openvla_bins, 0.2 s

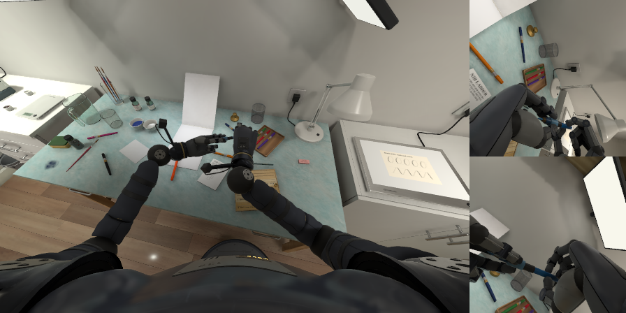R 25 -77 589, 10 -19 98, 4 -98 -20, 0, tips 17 35 105, 20 55 108, 6 44 69, -10 40 62, -20 36 58. L -48 -66 588, 98 -10 -15, -12 27 -95, 5, tips 15 -33 124, 24 -53 126, 6 -54 125, -10 -40 61, -20 -36 57. Base. Head 0 55. Camera 700, 0 -57 -82

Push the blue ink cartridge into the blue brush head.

128 128 128 128 128 128 6 129 125 128 128 131 128 128 128 128 128 128 128 128 129 127 128 128 128 128 128 128 0 128 128 128 128 128 128 128 128 128 128 128 128 128 128 128 128 128 128 128 128
